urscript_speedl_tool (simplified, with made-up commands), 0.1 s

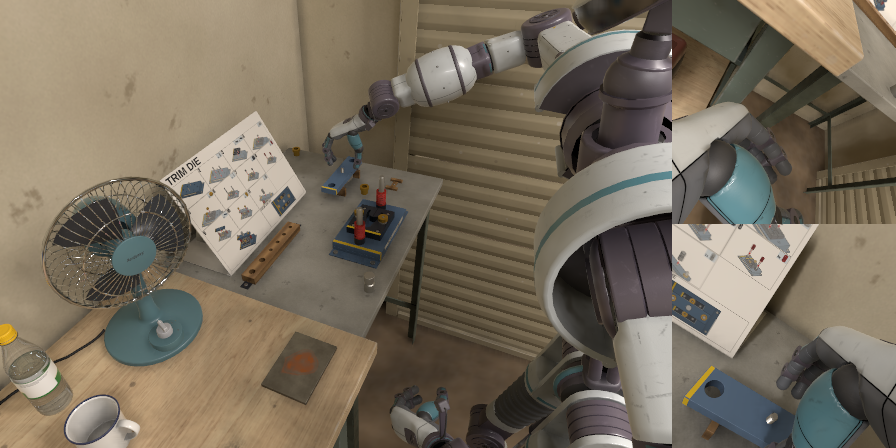R -2 745 1270, -2 100 1, -91 -3 42, 65, tips 21 16 154, 34 101 155, 9 101 155. L 167 917 546, 47 39 79, 84 -49 -25, 40, tips 21 -27 153, 30 -88 155, 6 -88 154. Base. Camera 1695, -2 62 78, 100 4 0

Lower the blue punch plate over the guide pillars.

right: speedl(in_tool([0.011, 0.008, 0.108, 0.00, 0.00, 0.00]), a=5)
right: rq_move(126)
right: set_thumb([-0.009, -0.037, 0.000])
right: set_index([0.000, 0.000, 0.000])
right: set_middle([0.000, 0.000, 0.000])
left: speedl(in_tool([0.000, 0.000, 0.000, 0.00, 0.00, 0.00]), a=5)
left: rq_move(168)
left: set_thumb([0.000, 0.000, 0.000])
left: set_index([0.000, 0.000, 0.000])
left: set_middle([0.000, 0.000, 0.000])
set_base([0.000, 0.000, 0.00])
